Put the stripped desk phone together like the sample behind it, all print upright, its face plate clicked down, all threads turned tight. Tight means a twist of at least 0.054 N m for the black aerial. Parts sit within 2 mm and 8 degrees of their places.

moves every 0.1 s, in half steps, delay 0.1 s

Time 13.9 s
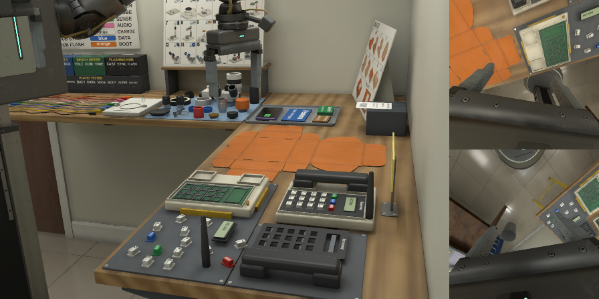C518 R409530449500600500576500565110e346434453 L502555515500600500424500435110e491469573

hold
B501500503
B503500512
B506500525
L502502504 B509500537
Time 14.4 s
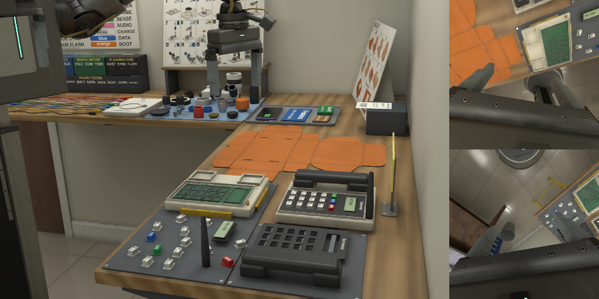C518 R412530449500600500574500567110e347434452 L503555517500600500426500433110e491469575

B512501548
R503500503 B514501558
L501500502 B516501564
B517501570
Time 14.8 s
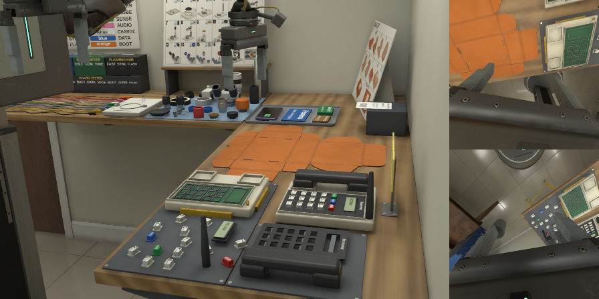C518 R430530457500600500563500578110e364434450 L509556538500600500437500423110e489469591

R501500502 L501500502 B518501574
B519501577
B519501577
B518501575
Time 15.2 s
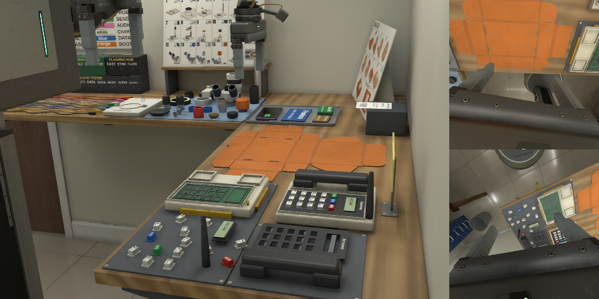C518 R453530473500600500544500590110e390434451 L512556570500600500456500410110e481469616

B517501570
B516501566
B514501558
B512501548
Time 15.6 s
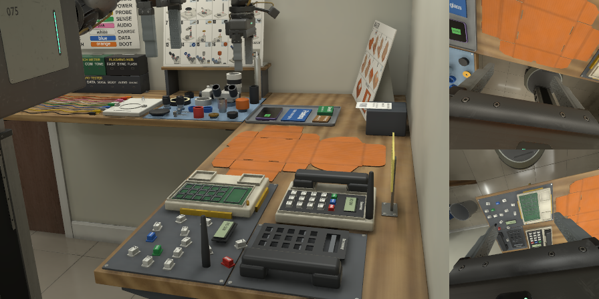C518 R471530491500600500525500597110e414434457 L509556599500600500475500403110e467469638

R498500498 L498498498 B509501536
L499498496 B507500525
R497498495 B503500512
L501498494
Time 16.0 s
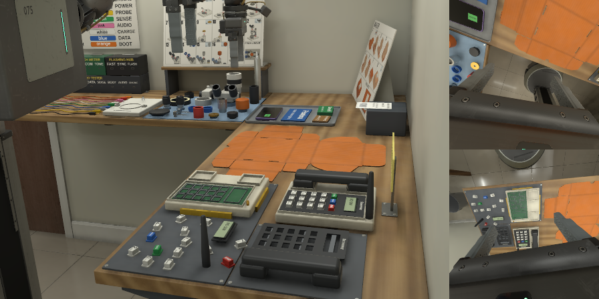C518 R478530501500600500515500599110e427434463 L505556612500600500485500401110e459469649

hold
R499500498
L500500502
hold
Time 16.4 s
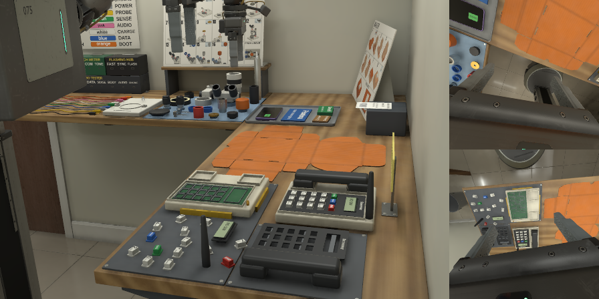C518 R478530501500600500515500599110e427433463 L505555611500600500485500401110e458469649

hold
hold
hold
hold
R502502499500506500500
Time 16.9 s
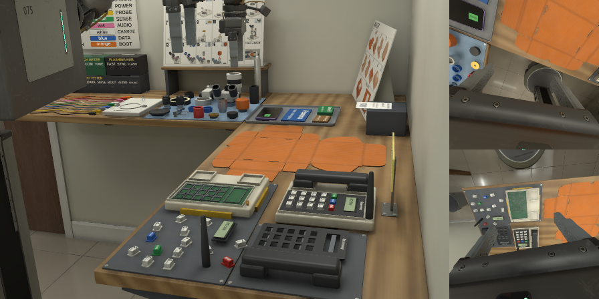C518 R478530501500600500515500599110e427434463 L505555612500600500485500401110e458469649

R505504497502514500500
R507506496502522499500
R510508492502530499500
R513512489502540500500
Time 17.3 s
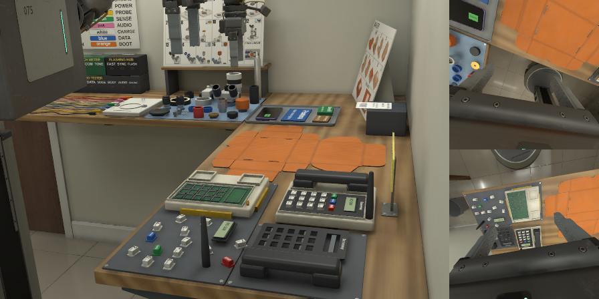C518 R479530500500600501524499597110e428434461 L505555612500600500485500401110e458469649

R515514487504548499500
R518518484504556499500
R519520480506564501500
R521522478506570501500
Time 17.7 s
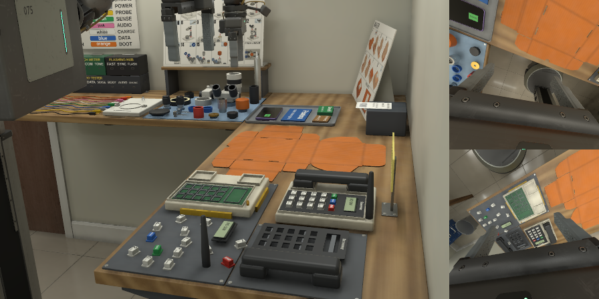C518 R482533498501600503556497583110e432438456 L505555612500600500485500401110e458469649

R522526474504574501500
R523530472504580501500
R523530470505584503500
R523534464505588503500
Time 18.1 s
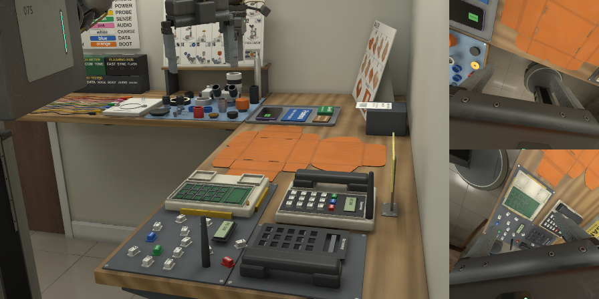C518 R487539492503600506591495540110e438443449 L505555612500600500485500401110e458469649

R520536459503590505500e527542455
R518538459503592505500
R516540458503592505500
R514540456501592506500
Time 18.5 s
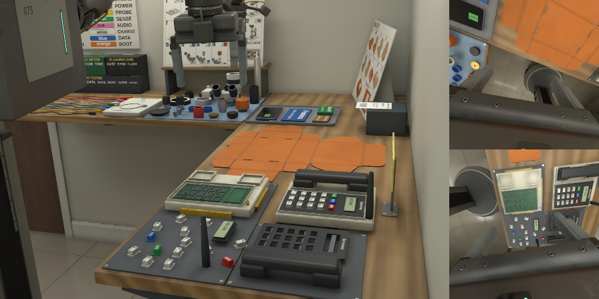C518 R491547484503600507597498475110e444452440 L505555612500600500485500401110e458469649

R511540453501590506500
R506542454501586506500
R504542456499582506500e515544462
R502538455497578503500e514544466
